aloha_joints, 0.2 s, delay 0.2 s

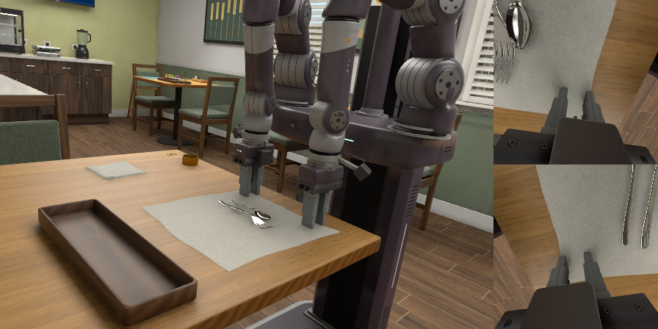R joints -21 37 21 138 0 -16 -69, 255 -114 14, 0 0 -100, 100 -1 0, 26. L joints -25 12 55 115 1 -2 -66, 257 96 16, -1 0 -100, -100 0 1, 26. Torso joints 654. Base. Camera 898 559 332, -66 -71 -26, -75 65 10
[-0.443, 0.218, 0.956, 2.006, 0.024, -0.030, -1.151, 0.27, -0.368, 0.645, 0.371, 2.400, 0.000, -0.273, -1.198, 0.27, 0.654, 0.000, 0.000, 0.000]

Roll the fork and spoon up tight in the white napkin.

[-0.442, 0.230, 0.967, 1.992, -0.010, -0.038, -1.120, 0.27, -0.367, 0.657, 0.376, 2.391, -0.003, -0.280, -1.195, 0.27, 0.653, 0.000, 0.000, 0.000]
